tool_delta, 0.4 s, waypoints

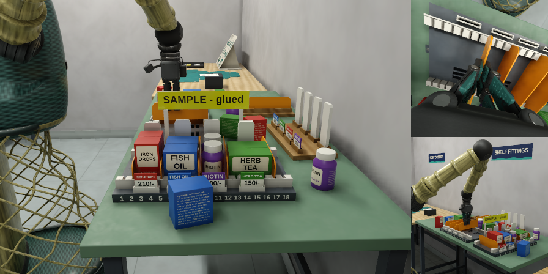R -111 278 1109, 1 100 0, -3 0 100, 2. Base. Camera 384, 0 33 94, 100 1 0

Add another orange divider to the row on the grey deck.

R499503516500500500498 B500500500
